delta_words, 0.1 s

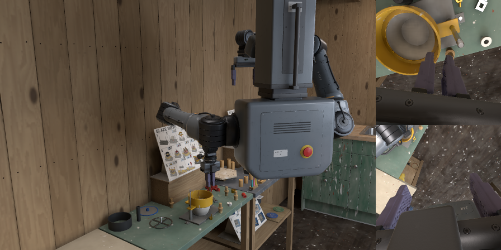R 269 81 1517, 0 100 0, 99 0 16, 94. L 105 615 1585, -1 100 0, 90 1 43, 16. Base. Camera 774, 0 18 98, 100 2 0

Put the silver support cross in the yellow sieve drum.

R right 0 L left 9 up 40 near 4 ccw 1 open 10 B500500500
